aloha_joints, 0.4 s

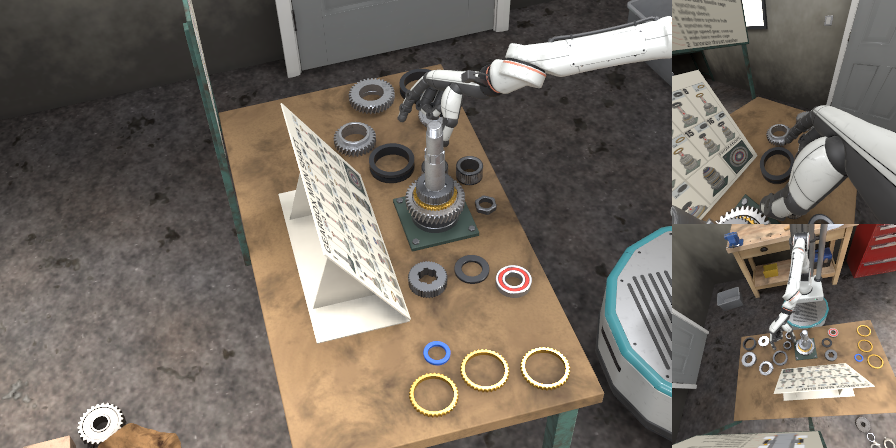R joints 10 13 88 -42 42 80, 780 -169 142, 54 18 -82, 32 -95 1, 73, tips 21 2 177, 21 131 178, 9 62 102, -14 58 88, -30 56 81. Torso joints 237. Camera 1065 1255 1510, -4 -66 -75, -98 15 -9
[0.179, 0.229, 1.531, -0.740, 0.741, 1.398, 0.54, 0.021, 0.002, 0.177, 0.021, 0.131, 0.178, 0.009, 0.062, 0.102, -0.014, 0.058, 0.088, -0.030, 0.056, 0.081, 0.237]

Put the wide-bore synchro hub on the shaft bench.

[0.119, 0.103, 1.666, -0.512, 0.644, 1.146, 0.54, 0.021, 0.002, 0.177, 0.021, 0.131, 0.178, 0.009, 0.062, 0.105, -0.014, 0.058, 0.093, -0.031, 0.056, 0.084, 0.237]
